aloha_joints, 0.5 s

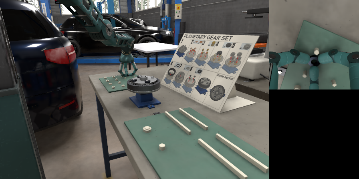R joints -36 42 40 30 -53 130, 515 365 0, 0 0 -100, -28 -96 0, 19, tips 0 -18 137, 16 9 137, -15 9 138. Torso joints 783. Base. Camera -18 -715 318, 45 83 -32, 87 -49 -5
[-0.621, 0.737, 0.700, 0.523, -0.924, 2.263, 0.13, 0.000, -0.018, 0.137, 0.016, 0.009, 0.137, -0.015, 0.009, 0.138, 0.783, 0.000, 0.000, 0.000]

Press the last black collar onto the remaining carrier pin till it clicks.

[-0.600, 0.643, 0.963, 0.469, -1.069, 2.362, 0.02, 0.000, -0.016, 0.135, 0.010, 0.006, 0.133, -0.010, 0.006, 0.134, 0.783, 0.000, 0.000, 0.000]
